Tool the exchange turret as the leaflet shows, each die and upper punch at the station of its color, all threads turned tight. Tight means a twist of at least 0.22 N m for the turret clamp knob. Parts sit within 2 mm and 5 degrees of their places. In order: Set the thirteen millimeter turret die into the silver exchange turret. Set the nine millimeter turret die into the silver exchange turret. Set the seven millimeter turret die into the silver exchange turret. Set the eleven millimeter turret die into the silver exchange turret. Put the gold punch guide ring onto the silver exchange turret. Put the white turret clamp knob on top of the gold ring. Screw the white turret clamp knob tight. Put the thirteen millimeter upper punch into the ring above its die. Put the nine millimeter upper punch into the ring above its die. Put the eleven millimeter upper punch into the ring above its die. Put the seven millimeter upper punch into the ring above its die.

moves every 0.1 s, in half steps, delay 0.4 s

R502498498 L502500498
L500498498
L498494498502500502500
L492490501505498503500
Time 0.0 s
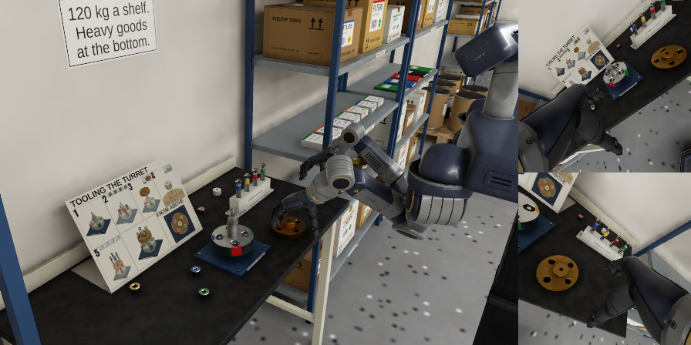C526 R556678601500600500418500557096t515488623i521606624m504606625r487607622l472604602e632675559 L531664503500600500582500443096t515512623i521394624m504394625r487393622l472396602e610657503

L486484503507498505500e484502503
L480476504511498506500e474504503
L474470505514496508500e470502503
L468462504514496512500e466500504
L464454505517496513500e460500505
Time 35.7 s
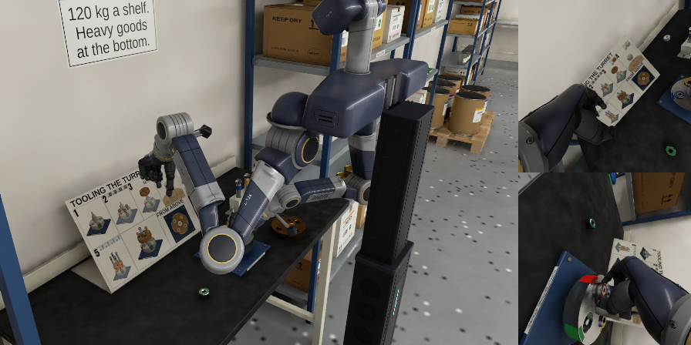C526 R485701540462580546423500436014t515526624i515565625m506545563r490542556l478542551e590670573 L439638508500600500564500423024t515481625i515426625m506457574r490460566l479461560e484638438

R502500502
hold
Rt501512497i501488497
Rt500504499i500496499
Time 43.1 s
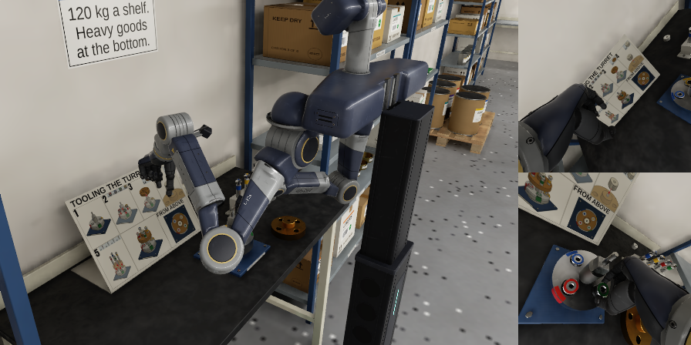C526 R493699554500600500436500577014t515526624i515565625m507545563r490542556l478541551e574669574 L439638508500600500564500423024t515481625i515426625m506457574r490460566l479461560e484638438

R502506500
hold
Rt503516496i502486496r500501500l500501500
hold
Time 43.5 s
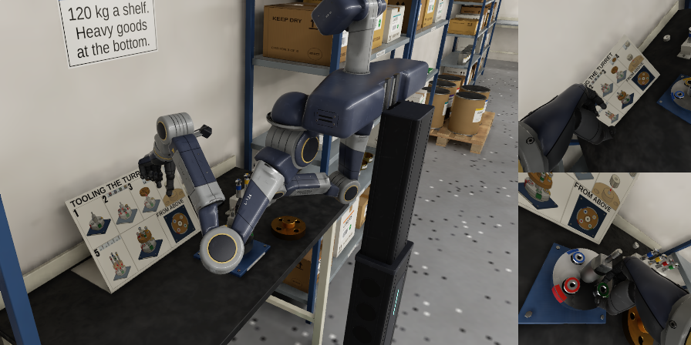C526 R493701554500600500436500577014t515526624i515565625m507545563r490542556l478541551e575669574 L439638508500600500564500423024t515481625i515426625m506457574r490460566l479461560e484638438

hold
R504502501500502500500t501508498i501493498
Rt499500500i500499500r500499500l500499500
Rt499499500i500502500
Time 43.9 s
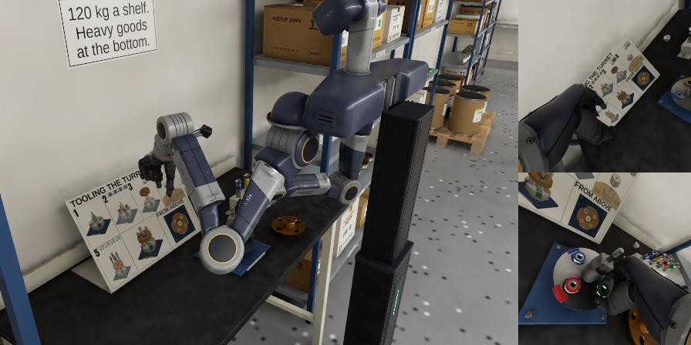C526 R493702554500600500436500577014t516526624i515565625m507545563r490542556l478542551e575669574 L439638508500600500564500423024t515481625i515426625m506457574r490460566l479461560e484638438

R504500501t500498500i500503500
R505488503500502500500t500497500i500504500
R510474508500506500500t500493500i500509500m500499503r500499502l501500501
R527470524500510500500t500485500i500516500m500500506r500499506l501499504
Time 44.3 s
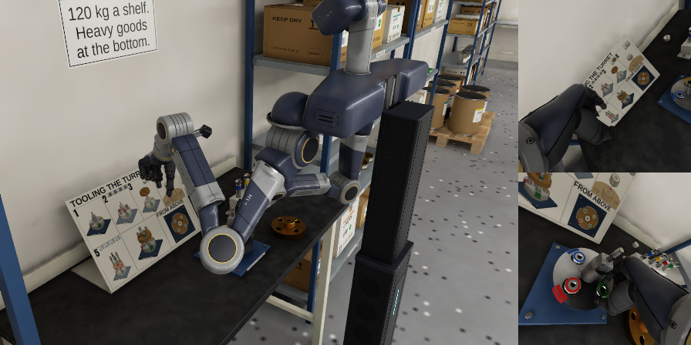C526 R493702554500600500436500577016t515524624i515565625m507545563r490542556l478542551e575669574 L439638507500600500564500423024t515481625i515426625m506457574r490460566l479461560e484638438

R548474542500516500500t500485500i500517500m500500506r500499505l501499503
R567484557500522500500m500500506l501499505
R577494565500526500500m500499505r500500502l500499504
R579504567500530500500m500499504r500500502l500499504
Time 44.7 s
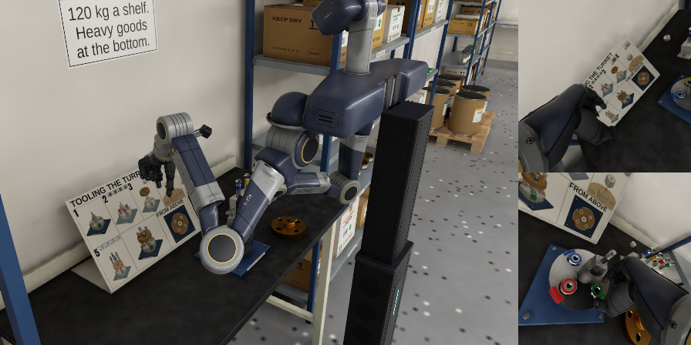C526 R494698555500600500439500579024t515519624i515573625m507544565r490541557l478541552e575669574 L439638508500600500564500423024t515481625i515426625m506457574r490460566l479461560e484638438

R579508567502532500500r500500502
R579512567502530500500r500500502
R577516565500528500500r500500502l501500501
R570524558500524500500r500500502e571476469
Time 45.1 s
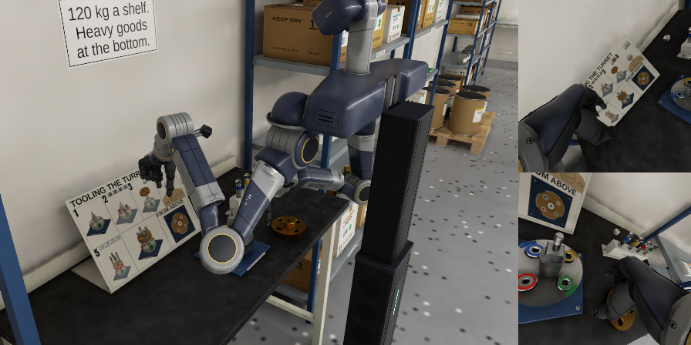C526 R509696568500600499453500588044t515506624i515587625m507543572r490540562l478539557e588670574 L439638508500600500564500423024t515481625i515426625m506457574r490460566l479461560e484638438

R560528548502520500500
R538528532502514500500r500500501
R519524515502508500500
R509514504500504500500
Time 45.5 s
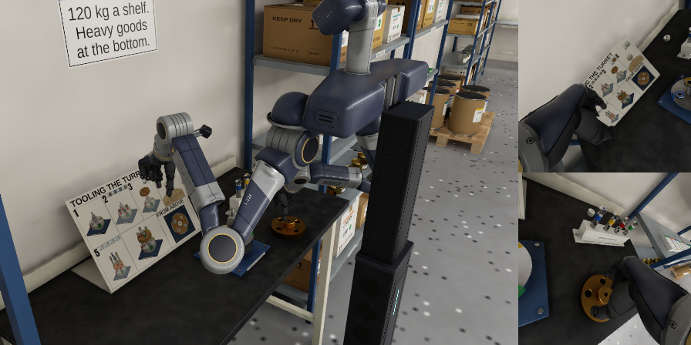C526 R525699582500600499474501596044t515506624i515587625m507543574r490540565l479539559e607666570 L439638508500600500564500423024t515481625i515426625m506457574r490460566l479461560e484638438

R504504501
hold
hold
R502508500t500504500i500494500
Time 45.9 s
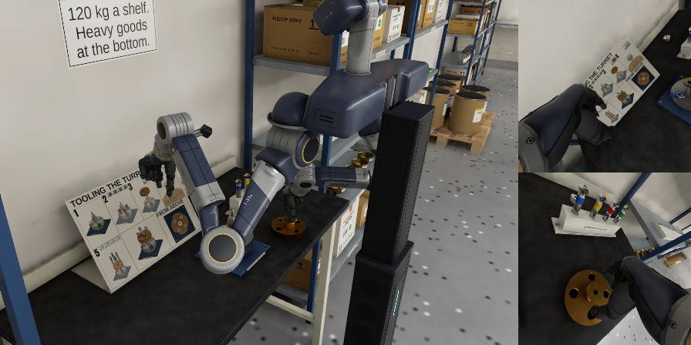C526 R532705588500600500483500599044t515506624i515587625m507543574r490540566l479539560e616662565 L439638508500600500564500423024t515481625i515426625m506457574r490460566l479461560e484638438

R502518498
R502520498t500504500i500494500
R502518498t500504500i500495500
R502516500502500500500t500504500i500495500
R502516500t500504500i500495500
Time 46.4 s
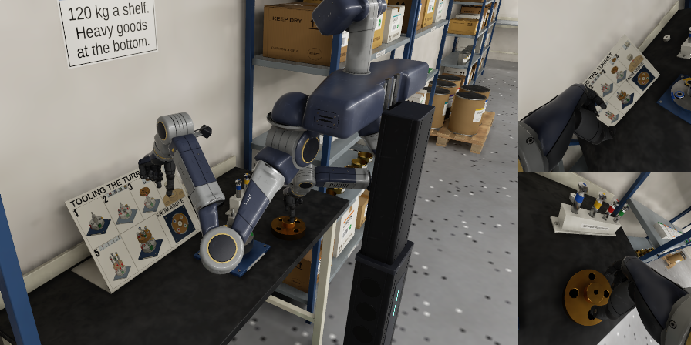C526 R532705588500600500483500599043t515507624i515586625m507543574r490540566l479539560e616662565 L439638508500600500564500423024t515481625i515426625m506457574r490460566l479461560e484638438

R502514500t500504500i500495500
R502512500t500504500i500496500
R502508500t500504500i500496500
R502506500t500504500i500501500
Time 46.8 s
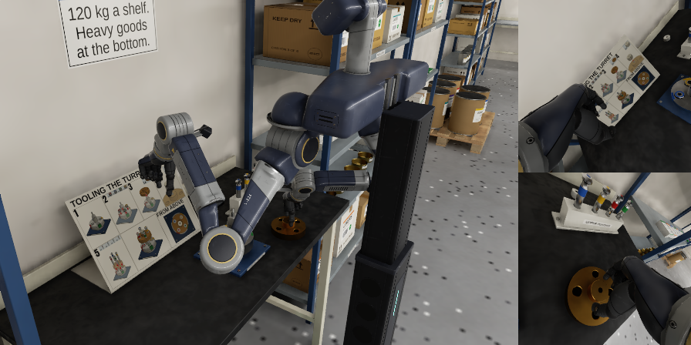C526 R532710587500600500483500599034t515512624i515578625m507543574r490540566l479539560e616662565 L439638508500600500564500423024t515481625i515426625m506457574r490460566l479461560e484638438

Rt500505500
Rt501511498i501488498m500500499r500500499l500500499
R502500502500498500500t502523495i503476494m500500497r500500497l500500497
R502500502t502532490i504467489
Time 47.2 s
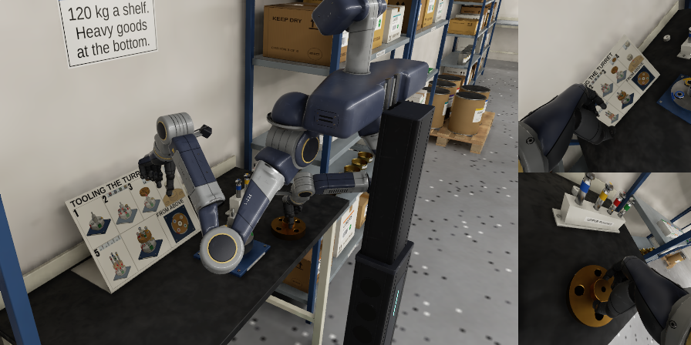C526 R532712587500600501483499599027t515516624i515574625m507543574r490540566l479539560e615662565 L439638508500600500564500423024t515481625i515426625m506457574r490460566l479461560e484638438

Rm500500497r500500497l501500497
R502498500500498500500t502533490i504468489m500500497r500500497l501501497
R504490501500496500500i506468489m500500497
R504476501500494500500m500500497r500500497l500500498
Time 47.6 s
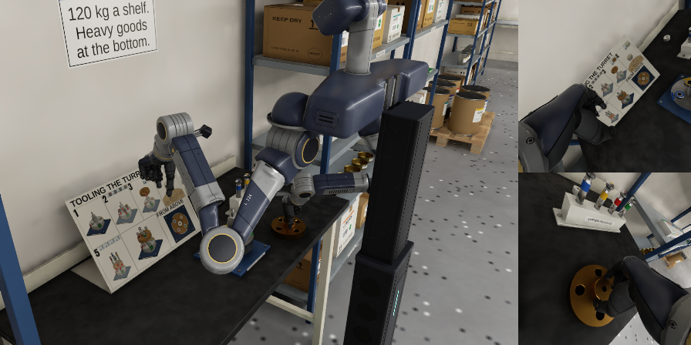C526 R531713587500600501482500598024t516519624i515573625m507543572r490540564l479539558e616662565 L439638507500600500564500423024t515481625i515426625m506457574r490460566l479461560e484638438

R498452498500488502500m500500497l500500498
R493430493500482502500m500500497r500501497l500500498
R483410487500474500500t507533489m500500497l500501498
R474402480500466500500
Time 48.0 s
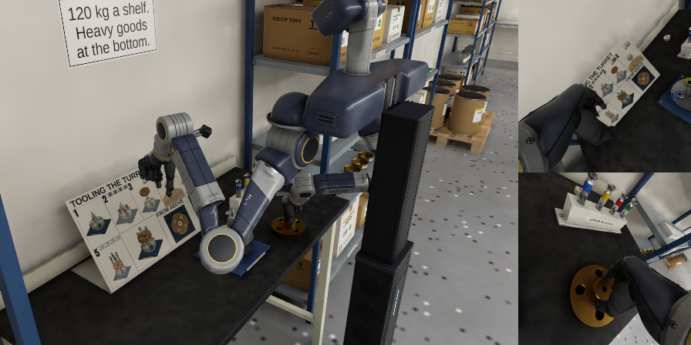C526 R532713587501600500480500598023t515520624i514573625m507543568r490540561l479540555e616662565 L439638508500600500564500423024t515481625i515426625m506457574r490460566l479461560e484638438

R462406472500464500500t510532490i498468488m500501498r499501499l500501499
R455418468498464500500
R451428464498464502500
R448436459500462502500t507533489m500501500r500501499l500501499
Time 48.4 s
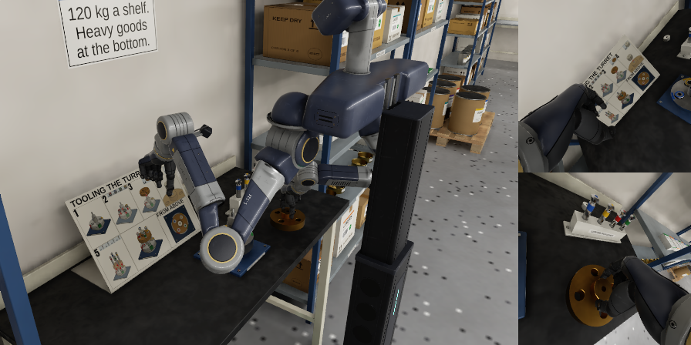C526 R530700586500600500468500595023t511520624i522572626m507543565r490541558l479540552e616662566 L439638508500600500564500423024t515481625i515426625m506457574r490460566l479461560e484638438

R445442457500464500500
R443446458498464500500
R441448456498464500500
R441448454500464500500
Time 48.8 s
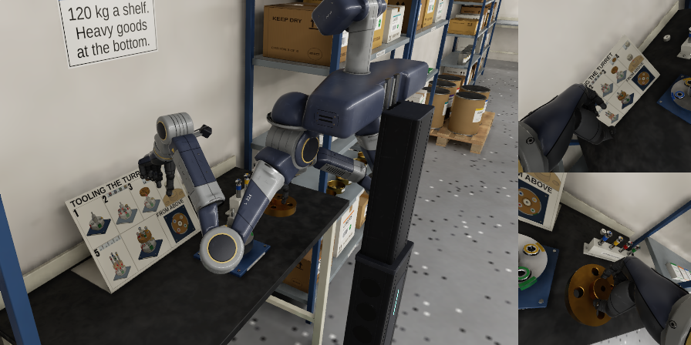C526 R520682579500600500443500582024t516520624i521572626m507544563r490542557l478541552e604667570 L439638508500600500564500423024t515481625i515426625m506457574r490460566l479461560e484638438

R439446454500464502500
R439448454498462502500
R434454449498462500500t506533489r500501500
R431464448498466500500
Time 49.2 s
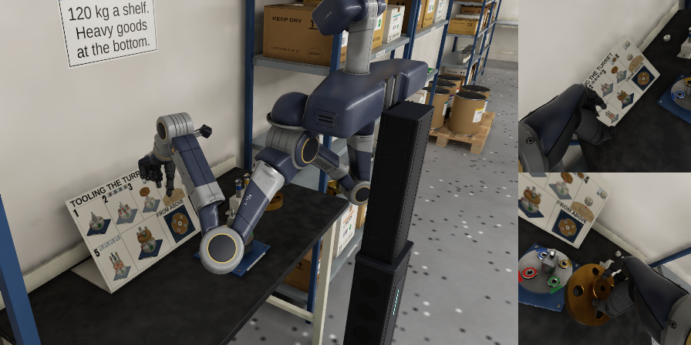C526 R507671570501600500423500563024t517520624i521572626m507545563r490542556l478542551e584670574 L439638508500600500564500423024t515481625i515426625m506457574r490460566l479461560e484638438

R441492456498470502500
R455522468498476502500
R478532482498484502500
R497524494498492502500
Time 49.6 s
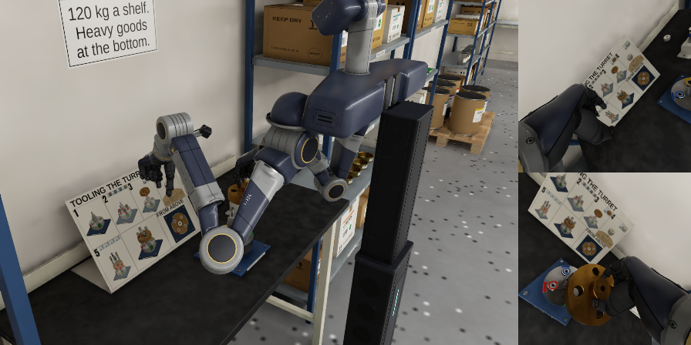C526 R490661558501600501407501536024t519519624i521572626m507545563r490543556l478542551e558666576 L439638508500600500564500423024t515481625i515426625m506457574r490460566l479461560e484638438

R504510501
hold
hold
hold
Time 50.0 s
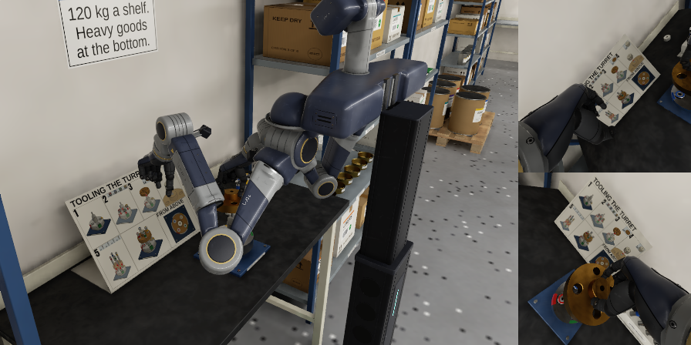C526 R482665551501600501402500520024t521519624i521572626m507545563r490543556l478542551e559666576 L439638507500600500564500423024t515481625i515426625m506457574r490460566l479461560e484638438

R504498501502500500500
R507502503506502501500
R507502503510504500500
R507504503
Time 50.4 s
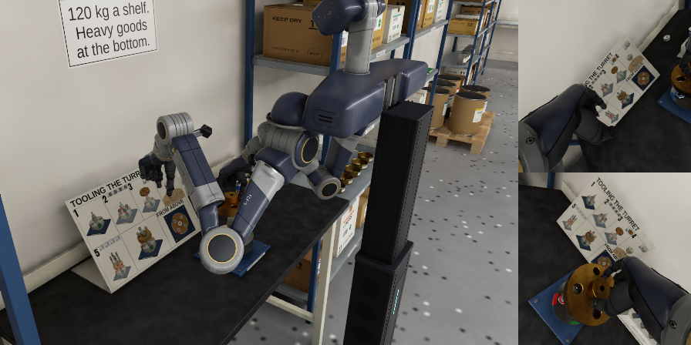C526 R482667551500600500402500520024t521519624i521572626m507545563r490543556l478542551e559666576 L439638508500600500564500423024t515481625i515426625m506457574r490460566l479461560e484638438

R504504501
R504506501
R504506499
R504506499
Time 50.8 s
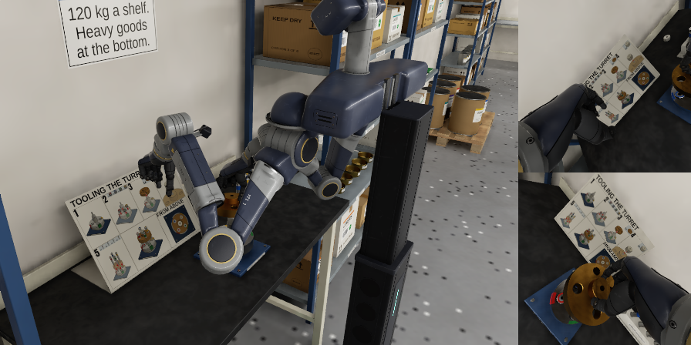C526 R482668552500600505402499522024t521519624i521572626m507545563r490543556l478542551e560666576 L439638508500600500564500423024t515481625i515426625m506457574r490460566l479461560e484638438

R502504502
R502504502
R504504499
R504506499
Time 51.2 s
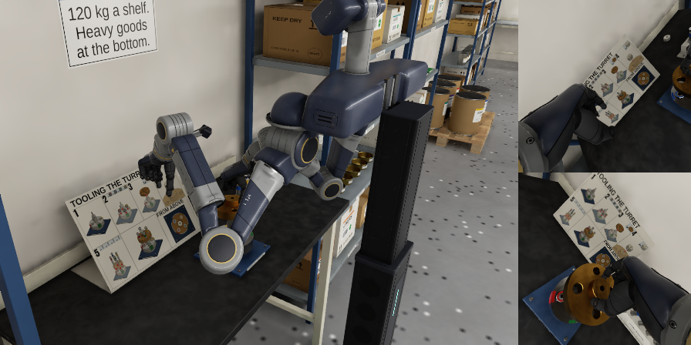C526 R482670552501600506402499522024t521519624i521572626m507545563r490543556l478542551e562667576 L439638508500600500564500423024t515481625i515426625m506457574r490460566l479461560e484638438

R504506499
R504504501
R504504501
R504506501
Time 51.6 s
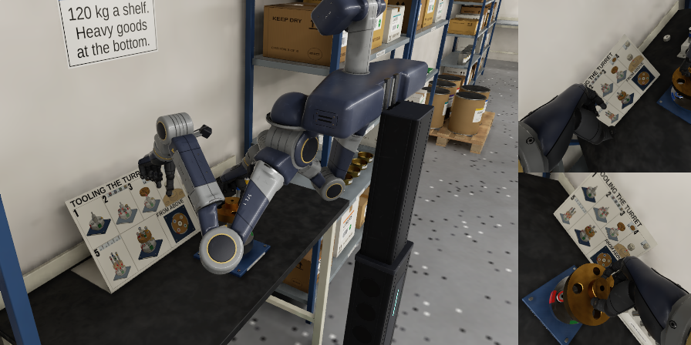C526 R482673552500600506402499522024t521519624i521572626m507545563r490543556l478542551e564667576 L439638508500600500564500423024t515481625i515426625m506457574r490460566l479461560e484638438

R504506501
R502504500
R502504500
R504506499
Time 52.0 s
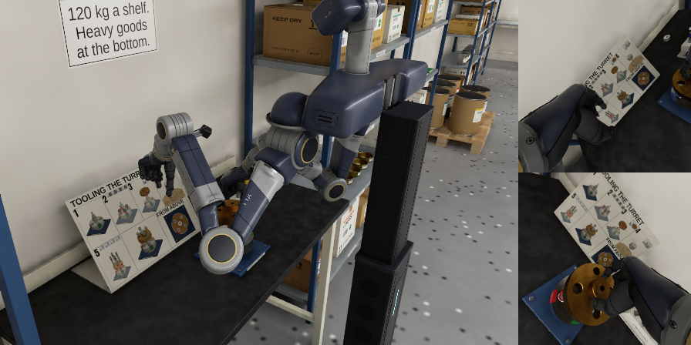C526 R482675552500600506402499522024t521519624i521572626m507545563r490543556l478542551e566668575 L439638508500600500564500423024t515481625i515426625m506457574r490460566l479461560e484638438

R504506501
R502506500
R502504500
R504504499
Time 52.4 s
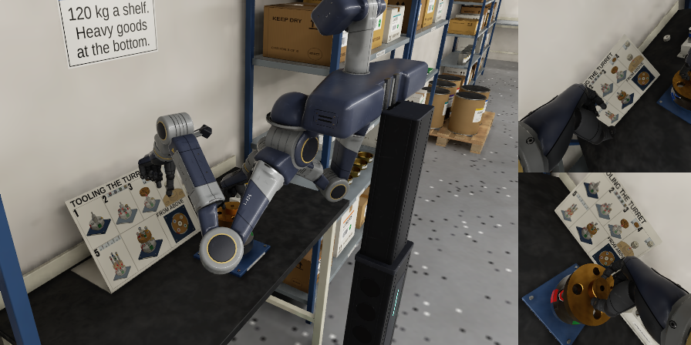C526 R482678552501600506402499522024t521519624i521572626m507545563r490543556l478542551e567668575 L439638508500600500564500423024t515481625i515426625m506457574r490460566l479461560e484638438

R504506501
R502506502
hold
Rt502533490
